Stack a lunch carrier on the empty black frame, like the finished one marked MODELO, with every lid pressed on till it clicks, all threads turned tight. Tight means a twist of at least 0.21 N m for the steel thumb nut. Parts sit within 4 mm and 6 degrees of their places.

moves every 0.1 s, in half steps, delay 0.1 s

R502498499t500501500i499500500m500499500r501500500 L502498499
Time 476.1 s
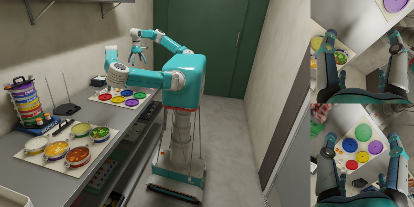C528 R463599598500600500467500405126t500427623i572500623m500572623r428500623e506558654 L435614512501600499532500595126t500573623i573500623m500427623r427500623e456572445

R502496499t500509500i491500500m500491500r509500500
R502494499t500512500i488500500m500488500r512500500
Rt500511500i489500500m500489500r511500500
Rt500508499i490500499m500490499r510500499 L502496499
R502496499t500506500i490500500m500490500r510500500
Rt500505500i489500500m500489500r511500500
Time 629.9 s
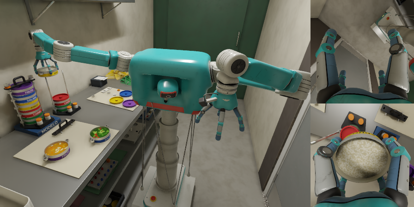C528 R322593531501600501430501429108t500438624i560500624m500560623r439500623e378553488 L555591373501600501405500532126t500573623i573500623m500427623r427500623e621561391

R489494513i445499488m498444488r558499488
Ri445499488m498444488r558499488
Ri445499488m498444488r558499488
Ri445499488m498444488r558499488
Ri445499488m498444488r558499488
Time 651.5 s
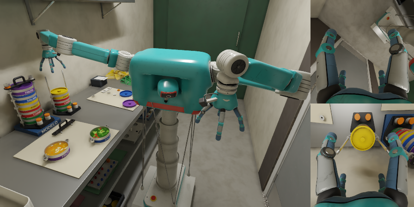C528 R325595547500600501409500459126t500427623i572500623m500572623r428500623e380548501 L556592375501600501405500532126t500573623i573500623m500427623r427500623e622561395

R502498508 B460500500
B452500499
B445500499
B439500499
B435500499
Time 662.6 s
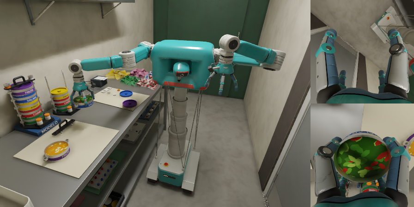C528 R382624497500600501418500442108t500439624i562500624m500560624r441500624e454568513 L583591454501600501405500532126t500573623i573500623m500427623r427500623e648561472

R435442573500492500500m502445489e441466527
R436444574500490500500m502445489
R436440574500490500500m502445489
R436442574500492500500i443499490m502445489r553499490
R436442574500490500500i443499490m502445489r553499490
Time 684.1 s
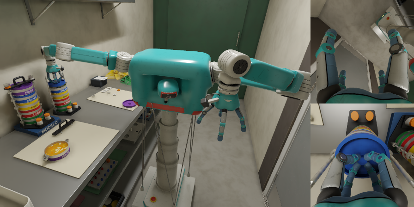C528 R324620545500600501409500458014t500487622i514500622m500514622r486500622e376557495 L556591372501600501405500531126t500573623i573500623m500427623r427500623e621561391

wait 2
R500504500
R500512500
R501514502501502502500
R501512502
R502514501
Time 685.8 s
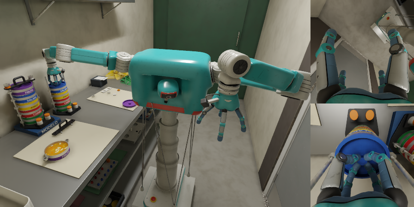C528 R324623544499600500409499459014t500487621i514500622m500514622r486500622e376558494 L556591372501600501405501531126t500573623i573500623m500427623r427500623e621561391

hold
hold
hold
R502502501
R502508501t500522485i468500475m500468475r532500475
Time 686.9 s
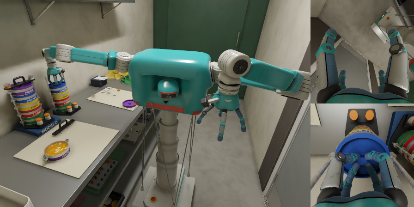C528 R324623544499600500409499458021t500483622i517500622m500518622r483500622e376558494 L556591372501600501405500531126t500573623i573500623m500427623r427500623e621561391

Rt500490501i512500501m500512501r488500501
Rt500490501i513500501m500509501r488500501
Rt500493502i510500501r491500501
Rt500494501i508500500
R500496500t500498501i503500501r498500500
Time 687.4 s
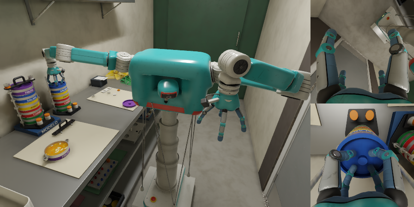C528 R324623545499600500409499459040t500473623i529500623m500527623r471500623e376558494 L556591372501600501405500531126t500573623i573500623m500427623r427500623e621561391

R500486500t500499500i498500500m500496499r502500499
R501466502t500492503i506500503m500507503r494500503
R501446502t500472504i526500504m500529504r473500504
R501422502t500459500i540500500m500544500r459500500
R500408500i536500497m500539497r463500497
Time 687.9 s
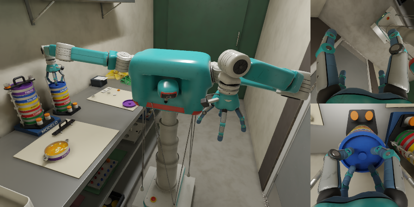C528 R324612545499600500409499459087t500448627i551500627m500549628r450500627e377555494 L556591372501600501405500531126t500573623i573500623m500427623r427500623e621561391

R503414497t500480496i522500496r477500496e510468499
R506428492e510468497
R509446479t500496499
R514466461
R524484439t500499500
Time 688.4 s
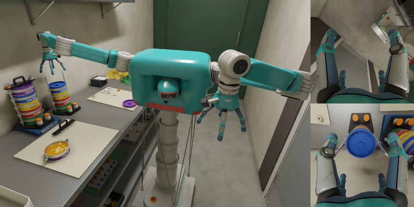C528 R325596541499600500409499459126t500427623i573500623m500572623r427500623e379548490 L556591372501600501405500531126t500573623i573500623m500427623r427500623e621561391

R531494420
R536498409
R540498405
R541502403
R539508404500500500500
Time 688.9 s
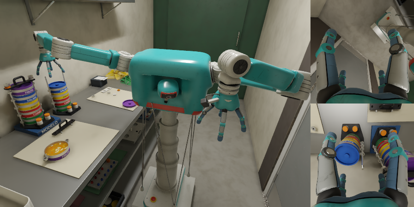C528 R335595515499600500409499459126t500427623i573500623m500572623r427500623e388547464 L556591372501600500405500531126t500573623i573500623m500427623r427500623e621561391

R537516404
R538526406e556512426
R537536410
R536542415499498498500
R533552418
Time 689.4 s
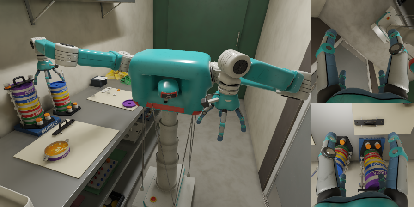C528 R344602491498600501409499458126t500427623i573500623m500572623r427500623e403552444 L556591372501600501405500531126t500573623i573500623m500427623r427500623e621561391

R531556420
R531558420
R534558422
R534558422
R532560422
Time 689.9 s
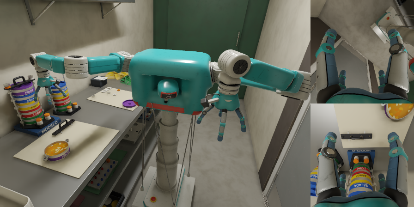C528 R353618469499600501409499458126t500427623i573500623m500572623r427500623e419563432 L556591372501600501405500531126t500573623i573500623m500427623r427500623e621561391

R532558422499500498500e551528475
R531558420
R531558420
R532558422
R532558422500498500500
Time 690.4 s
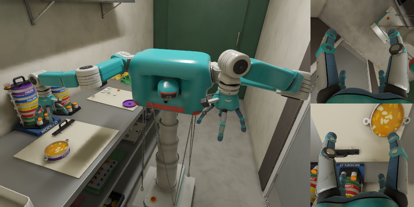C528 R361635447499600501409500458126t500427623i573500623m500572623r427500623e432572427 L556591372501600501405500531126t500573623i573500623m500427623r427500623e621561391

R532556422
R530552429
R526546438
R518532455
R513520471
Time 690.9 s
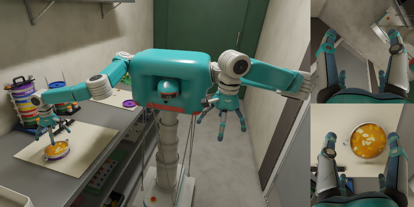C528 R369650427499600502410500457126t500427623i573500623m500572623r427500623e440580425 L556591372501600501405500531126t500573623i573500623m500427623r427500623e621561391

R506508486
hold
hold
hold
hold
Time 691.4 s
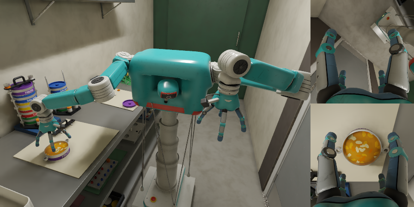C528 R370652425499600501410500457126t500427623i573500623m500572623r427500623e441581425 L556591372501600501405500531126t500573623i573500623m500427623r427500623e621561391

hold
R499496504
hold
hold
hold
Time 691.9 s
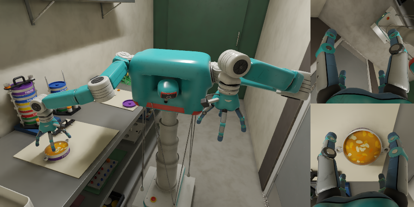C528 R369652425499600501410500457126t500427623i573500623m500572623r427500623e441581425 L556591372501600501405500531126t500573623i573500623m500427623r427500623e621561391

R501510502
R501524502e494506502
R501536502e490514503
R501542502
R501544504
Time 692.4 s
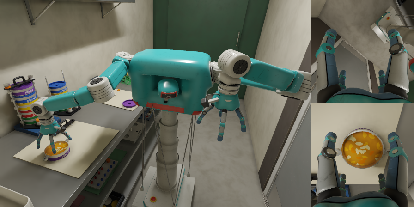C528 R369659425499600501410500457126t500427623i573500623m500572623r427500623e439584426 L556591372501600501405500531126t500573623i573500623m500427623r427500623e621561391

R501538502
R500530500
R501522502
R501510502
R501502502
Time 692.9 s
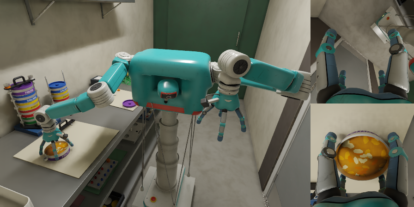C528 R369667425499600501410500457126t500427623i573500623m500572623r427500623e438589427 L556591372501600501405500531126t500573623i573500623m500427623r427500623e621561391

hold
Rt500505500i496500500m500496500r505500500
Rt500513500i488500500m500488500r512500500
Rm500488500
Rt500509499i490500499m500489499r510500499
Rt500501500i503500500m500502500r504500500
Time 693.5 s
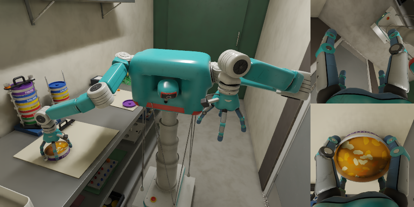C528 R369667425499600501410500457112t500437623i564500623m500563623r438500623e438589427 L556591372501600501405500531126t500573623i573500623m500427623r427500623e621561391

Rt500509502i481500502m500480502r519500502
Rt500524503i458500499m500459498r540500499
Rt500538499i440500489m500442488r555500490
Ri442500489
Rr554500489
hold
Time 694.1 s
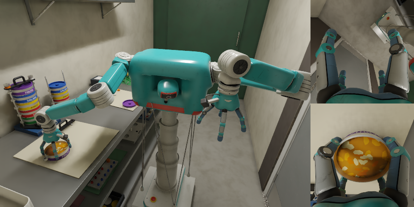C528 R369667425499600501410500457108t500439624i562500624m500560624r441500624e438589427 L556591372501600501405500531126t500573623i573500623m500427623r427500623e621561391

hold
R501480502
R501458504
R498432507
R494416516
R485412534500496500500e488450495
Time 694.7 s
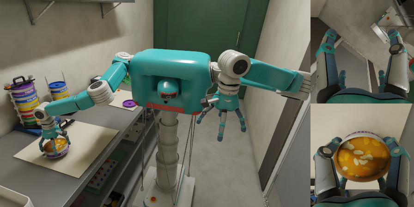C528 R369655427499600501410500457108t500439624i562500624m500560624r441500624e440583426 L556591372501600501405500531126t500573623i573500623m500427623r427500623e621561391

R477418550499490498500e481452499
R471424565500488500500m501444488e468458503
R466428572500488500500m501444488
R467428574500488500500m501444488
R465426574500488500500m502444488
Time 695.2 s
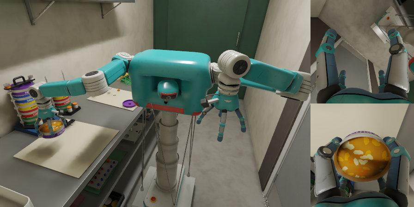C528 R361636443500600501415500448108t500439624i562500624m500560624r441500624e431571427 L556591372501600501405500531126t500573623i573500623m500427623r427500623e621562390

R465428574500490500500m502444488
R466430576500490500500m502444488
R467430574500488500500m502444488
R465428574501488502500m502444488
R465428574501488502500m502444488e447454534
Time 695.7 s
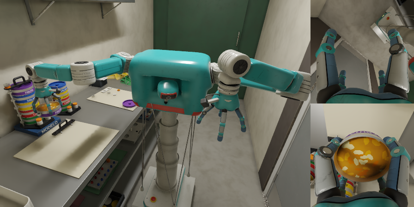C528 R353619461500600500420500440108t500439624i562500624m500560624r441500624e418561433 L556591372501600501405500531126t500573623i573500623m500427623r427500623e621562390

R467430574500488500500m502444488
R467430574500488500500m502444488
R466432576500490500500m502443488
R462436579500490500500m503443488
R460446586501488502500m503443488
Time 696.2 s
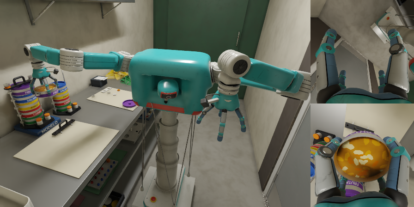C528 R343601482500600500427500432108t500439624i562500624m500560624r441500624e403550445 L556592372501600501405500531126t500573623i573500623m500427623r427500623e621561391

R459458591m503443488
R457470591500498500500m503443488
R456480594m503443488
R457490596m503443488
R457494598m503443488e452494588
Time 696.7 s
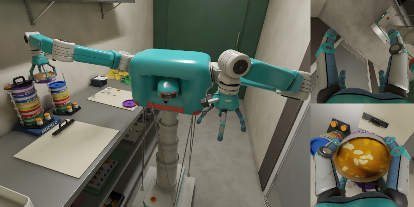C528 R331593506500600500430501428108t500439624i562500624m500560624r441500624e388547465 L556591372501600501405500531126t500573623i573500623m500427623r427500623e621561391

R457496596m503443488
R460496586m504443488
R466496576m504443488
R474494555m504443488
R485494535m504443488
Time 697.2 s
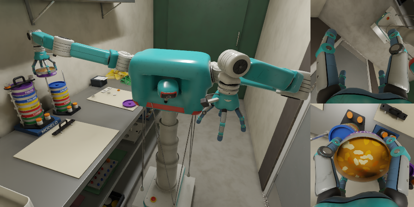C528 R320593531500600501430501428108t500439624i562500624m500560624r441500624e379548489 L556591372501600501405500531126t500573623i573500623m500427623r427500623e621561391

R494496516m504443488
Rm504443488r553499489
Rm504443488r553499489
Rt501536498m504443488r553499489
R501494502t501536498m504443488r553499489
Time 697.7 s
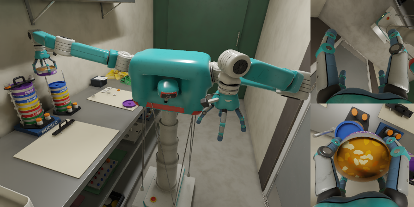C528 R319593533500600501430500428108t500439624i562500624m500561624r441500624e379548491 L556591372501600501405500531126t500573623i573500623m500427623r427500623e621561391

Rt501536498m504443488r553499489
R502496506500502500500t501536498m504443487r553499489
R505496511500508500500t501536498m504443487r553499489
R508496521500518500500t501536498m505443487r553499489
R511498530500526500500t501536498m505443487r553499489
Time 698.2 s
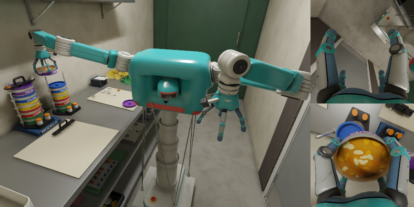C528 R320593535500600501426500433108t500439624i562500624m500561624r441500624e379548492 L556591372501600501405500531126t500573623i573500623m500427623r427500623e621561391

R512498536500528500500t501536498m505443487r553499489
R512498536500530500500t501536498m505443487r553499489
R513498530502526499500t501536498m505443487
R510498522502520499500t501536498m505443487
R506500515500514500500t501536498m505443487
